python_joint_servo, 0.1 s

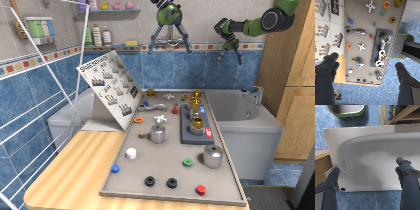R joints 63 11 81 -37 -108 -70, 216 -628 141, 0 1 -100, 100 0 0, 126, tips 0 -75 146, 12 74 147, -12 74 147. L joints -28 64 17 20 -116 31, 617 -109 306, -1 1 -100, -100 0 1, 126, tips 0 75 145, 12 -74 147, -12 -74 147. Torso joints 816. Base. Camera 621 588 406, 6 -90 -43, -100 -5 -3
right.servo_j([1.107, 0.186, 1.415, -0.647, -1.887, -1.223])
right.gripper.move(0.126)
right.move_thumb(0.000, -0.075, 0.146)
right.move_index(0.012, 0.074, 0.147)
right.move_middle(-0.012, 0.074, 0.147)
left.servo_j([-0.494, 1.115, 0.288, 0.344, -2.018, 0.545])
left.gripper.move(0.126)
left.move_thumb(0.000, 0.075, 0.145)
left.move_index(0.012, -0.074, 0.147)
left.move_middle(-0.012, -0.074, 0.147)
torso.move(0.816)
base.move(0.000, 0.000, 0.000)

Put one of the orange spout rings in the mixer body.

right.servo_j([1.104, 0.174, 1.436, -0.649, -1.892, -1.224])
left.servo_j([-0.491, 1.113, 0.290, 0.343, -2.019, 0.542])
base.move(0.017, -0.026, -0.042)
